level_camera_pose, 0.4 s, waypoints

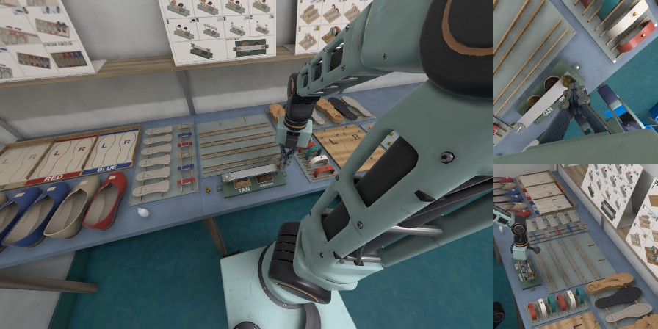R 135 460 386, 0 100 1, 97 0 -26, 0. Base. Camera 552, 0 77 64, 100 0 0
R534615346500600501597500474000 B500500500

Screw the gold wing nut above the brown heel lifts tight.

R525615352501600500600499493000
